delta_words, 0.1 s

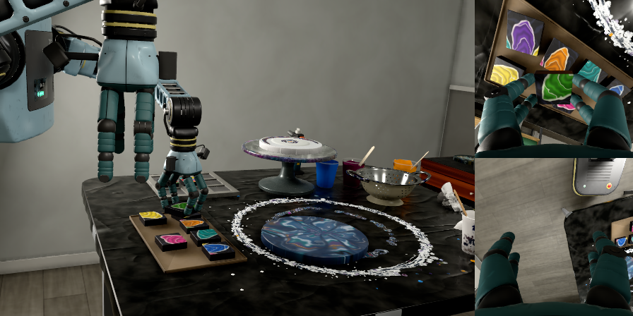R -121 132 547, 0 100 0, -14 0 99, 112, tips 19 -66 131, 19 66 131, -19 66 131, -19 -66 131. L -110 368 1061, 1 100 0, 82 -1 -57, 51, tips 19 33 130, 19 -34 131, -19 -34 131, -19 34 131. Base. Camera 440, 1 23 97, 100 -6 0

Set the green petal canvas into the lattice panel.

R right 0 tipaway 0 L left 17 away 93 ccw 19 tipleft 1 close 15t500492499i500513498m500512498r500488498 B500500500
